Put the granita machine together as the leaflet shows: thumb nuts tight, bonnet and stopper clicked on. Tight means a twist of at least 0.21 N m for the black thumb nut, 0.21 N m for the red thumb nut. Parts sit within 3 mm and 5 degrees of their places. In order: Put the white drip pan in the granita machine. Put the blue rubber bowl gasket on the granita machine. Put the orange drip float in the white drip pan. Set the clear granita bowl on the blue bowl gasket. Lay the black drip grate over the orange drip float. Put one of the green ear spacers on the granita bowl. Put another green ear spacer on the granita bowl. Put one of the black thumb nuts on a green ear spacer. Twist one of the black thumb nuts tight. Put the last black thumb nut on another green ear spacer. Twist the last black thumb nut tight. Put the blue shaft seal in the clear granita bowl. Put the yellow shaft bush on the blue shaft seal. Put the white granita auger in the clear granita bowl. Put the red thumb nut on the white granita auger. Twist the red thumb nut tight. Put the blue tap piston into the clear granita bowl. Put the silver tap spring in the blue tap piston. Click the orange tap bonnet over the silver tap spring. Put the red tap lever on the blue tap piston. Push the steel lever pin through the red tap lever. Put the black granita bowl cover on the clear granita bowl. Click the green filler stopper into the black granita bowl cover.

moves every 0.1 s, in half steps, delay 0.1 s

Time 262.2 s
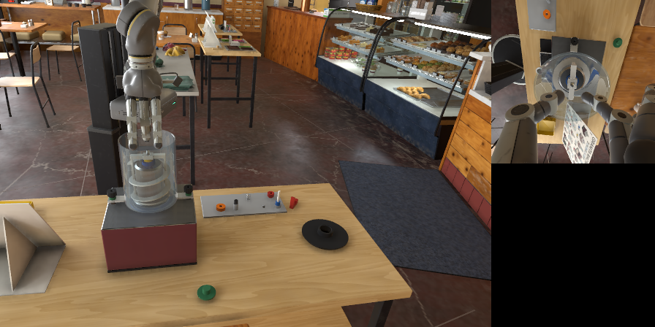C528 R436600478500600498523498403030t500472676i530624657m500526678r470622659e418521576

R502492503t500497500m500503500
R509478508500496500500
R526470520500490500500
R551474536502486499500
R573494552501480502500
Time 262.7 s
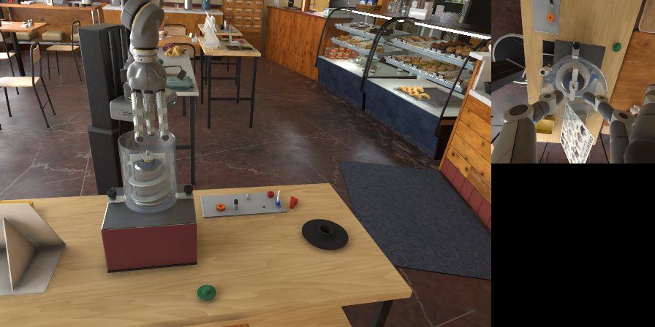C528 R440596481501600498528498404036t500470676i530625657m500528678r470622659e418520578

R586520562501472502500
R591540566500466500500
R590552564500464500500
R587560564500460500500
R585566561500458500500
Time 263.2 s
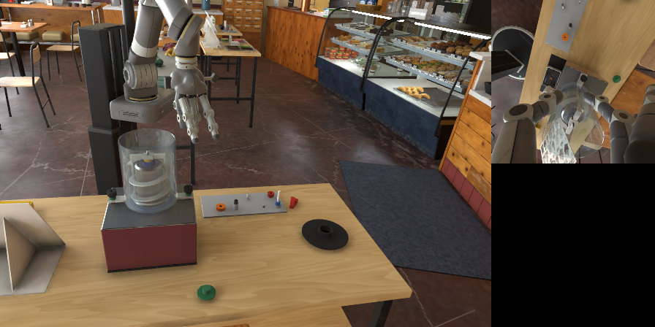C528 R464605498500600499556498417036t500469676i530625657m500529678r470622659e423516586

R582570560500456500500
R581572559502454499500
R580574557500452497500
R577576557499452498500
R577578557500454500500
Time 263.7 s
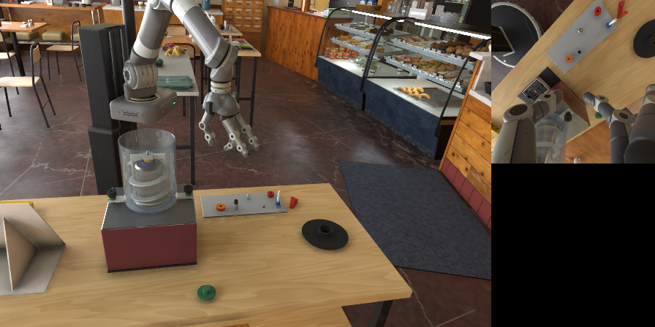C528 R487625514501600499586499450036t500469676i530625657m500529678r470622659e430519588

R577578557500454500500
R576580555499454498500
R576578555500454497500
R576578555500456497500
R576580555499458498500e545542483
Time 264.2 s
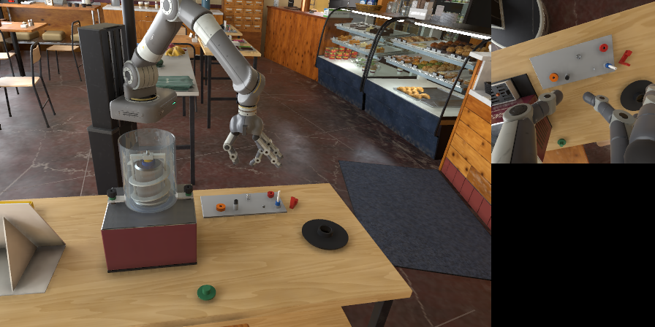C528 R509647530501600500600499493036t500469676i530625657m500529678r470622659e442527585

R576578555499462498500e547548486
R576578555500464497500e554554494
R573576552500468497500e553554497
R565570545499474498500
R551564536499480498500
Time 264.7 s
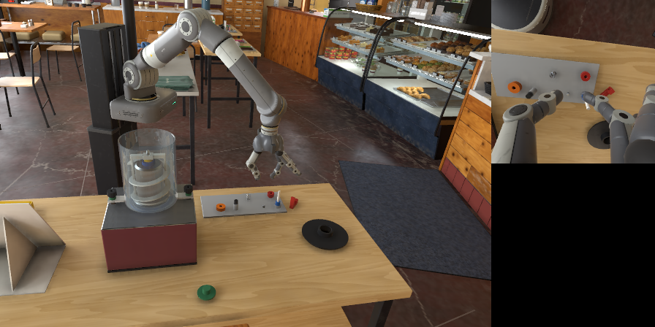C528 R530669545501600501596499528036t500469676i530625657m500529678r470622659e457541582

R534558524499486498500
R520546513499492498500
R505534504
R500520500500500497500
hold
